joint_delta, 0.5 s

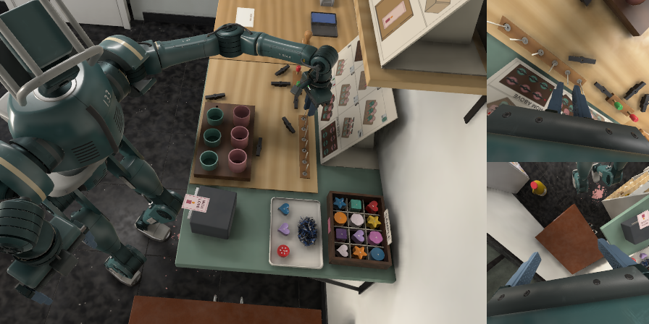R joints -8 131 34 99 -45 101 -151, 356 -323 317, 0 0 -100, 0 100 0, 110. L joints 93 50 -79 54 -96 103 -126, 557 453 115, -1 0 -100, -77 64 1, 18. Torso joints 370. Base. Camera 719 -362 1031, -23 49 -84, 88 48 4

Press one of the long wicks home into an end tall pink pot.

L464510498517501464502500 B500500500
